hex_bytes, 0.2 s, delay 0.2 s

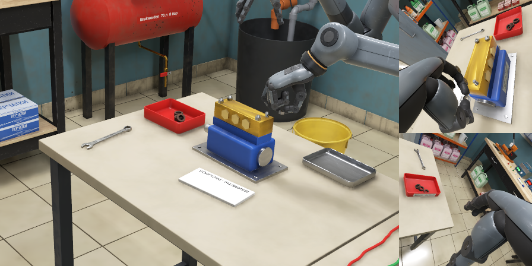R 208 524 1914, 0 100 0, -100 0 3, 96, tips 17 -13 122, 29 106 123, 6 107 125, -18 107 121. L 228 624 1457, 0 100 1, 99 0 -10, 1, tips 17 -33 108, 25 -56 109, 6 -45 63, -14 -43 57. Base. Camera 787, 2 43 90, 100 -5 0

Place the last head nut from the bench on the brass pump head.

80080080080080080000080080080080080080080080080080080080085A78E8218167F4678FFF800800800800800800800800800800800800800800800
